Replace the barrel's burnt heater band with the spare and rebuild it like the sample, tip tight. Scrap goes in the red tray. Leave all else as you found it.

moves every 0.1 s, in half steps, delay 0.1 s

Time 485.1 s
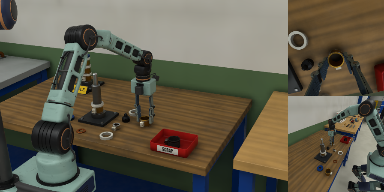C522 R489698664499600499588500453049e437590605

R500496500500500500493
R500474500
R498444500
R492414503
R485398506
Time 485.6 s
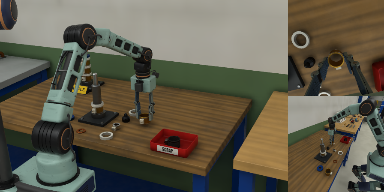C522 R488690664499600500588500453049e435587601

R475392511
R467396512
R463396513
R462396515
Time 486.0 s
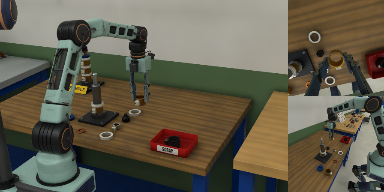C522 R483667666500600499588500453049e431582596

R458400518
R450406519
R437422525e477500507
R420436533
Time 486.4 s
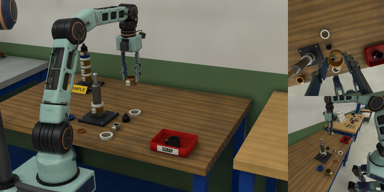C522 R473646670500600499588500453049e427581595

R406462539500498500500
R402484539
R400496540
R402502539
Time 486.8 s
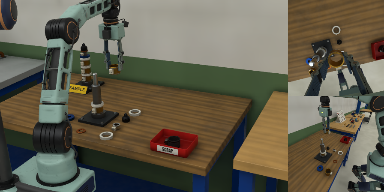C522 R453639678500600499588499453049e420582598

R421504531
R444502522
R462500515
R473500510500500502500
